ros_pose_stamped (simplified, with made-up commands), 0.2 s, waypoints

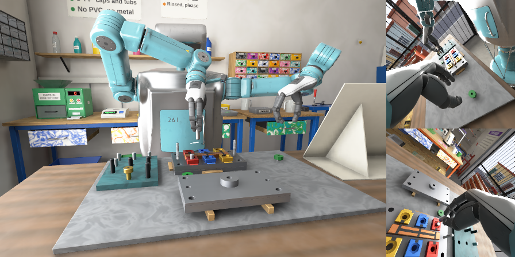R 447 3 1023, 4 -1 -100, 93 -37 4, 3, tips 15 37 124, 24 56 125, 7 55 125. L 429 306 1035, 0 0 -100, -8 100 0, 41, tips 15 -18 124, 23 -74 126, 7 -74 125. Base. Camera 1033 -118 1136, -96 18 -19, 18 98 0
right_pose: {position: {x: 0.4469, y: 0.0025, z: 1.0228}, orientation: {x: 0.829, y: 0.559, z: 0.016, w: 0.014}}
right_gripper: {position: 0.0034}
right_thumb: {thumb_x: 0.0154, thumb_y: 0.0370, thumb_z: 0.1242}
right_index: {index_x: 0.0237, index_y: 0.0562, index_z: 0.1250}
right_middle: {middle_x: 0.0069, middle_y: 0.0546, middle_z: 0.1253}
left_pose: {position: {x: 0.4290, y: 0.3058, z: 1.0351}, orientation: {x: 0.042, y: -0.999, z: 0.002, w: 0.001}}
left_gripper: {position: 0.0409}
left_thumb: {thumb_x: 0.0153, thumb_y: -0.0185, thumb_z: 0.1243}
left_index: {index_x: 0.0234, index_y: -0.0745, index_z: 0.1256}
left_middle: {middle_x: 0.0068, middle_y: -0.0743, middle_z: 0.1251}
base: {forward: 0.0000, left: 0.0000, turn_left: 0.000}

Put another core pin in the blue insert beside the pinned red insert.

right_pose: {position: {x: 0.4520, y: 0.0318, z: 0.9968}, orientation: {x: 0.797, y: 0.603, z: 0.020, w: 0.016}}
right_gripper: {position: 0.0000}
right_thumb: {thumb_x: 0.0153, thumb_y: 0.0460, thumb_z: 0.1213}
right_index: {index_x: 0.0230, index_y: 0.0527, index_z: 0.1234}
right_middle: {middle_x: 0.0063, middle_y: 0.0485, middle_z: 0.1225}
left_pose: {position: {x: 0.4290, y: 0.3057, z: 1.0350}, orientation: {x: 0.042, y: -0.999, z: 0.002, w: 0.001}}
left_thumb: {thumb_x: 0.0146, thumb_y: -0.0177, thumb_z: 0.1243}
left_index: {index_x: 0.0234, index_y: -0.0744, index_z: 0.1256}
left_middle: {middle_x: 0.0068, middle_y: -0.0744, middle_z: 0.1251}
base: {forward: 0.0001, left: 0.0000, turn_left: 0.000}
